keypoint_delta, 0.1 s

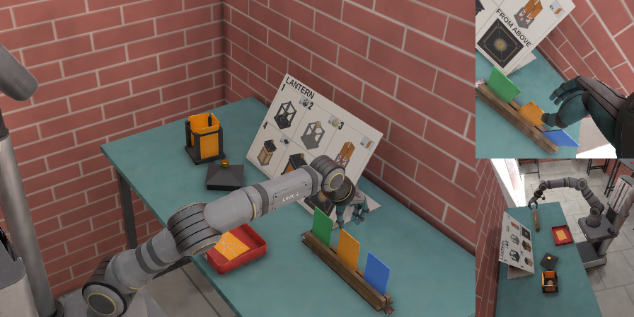R 263 941 1085, -2 100 -2, 84 3 55, 29, tips 12 19 104, 18 60 106, 3 61 105. Base. Camera 1101, 0 57 82, 100 0 0

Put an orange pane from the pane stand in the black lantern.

R501505499496500498504500502t500500500i500500500
